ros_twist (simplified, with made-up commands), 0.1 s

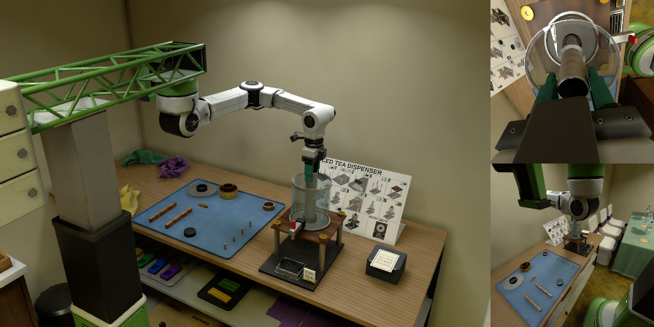R 601 -389 353, 0 0 -100, -100 1 0, 49. Base. Camera -749 -924 1073, 77 47 -42, 52 -86 -2

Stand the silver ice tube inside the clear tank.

twist: {linear: {x: 0.000, y: 0.000, z: 0.000}, angular: {x: 0.00, y: 0.00, z: 0.00}}
gripper: {position: 0.060}
cmd_vel: {linear: {x: 0.000, y: 0.000}, angular: {z: 0.00}}
